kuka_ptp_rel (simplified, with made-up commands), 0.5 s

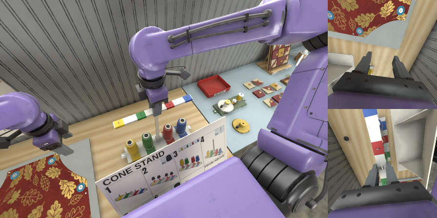R joints 150 38 55 123 -21 -90 1, 369 -115 274, 0 0 -100, -100 0 0, 23. L joints 141 47 39 120 -42 -80 -14, 430 208 172, 0 0 -100, 100 0 0, 59. Torso joints 710. Base. Head -25 54. Camera 117 -31 636, 53 -25 -81, -42 -91 0

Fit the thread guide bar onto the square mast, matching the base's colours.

R: PTP_REL {A1 -0.49, A2 -0.19, A3 -0.26, A4 0.31, A5 -0.94, A6 0.93, A7 -0.07}
R: GRIP(0.2)
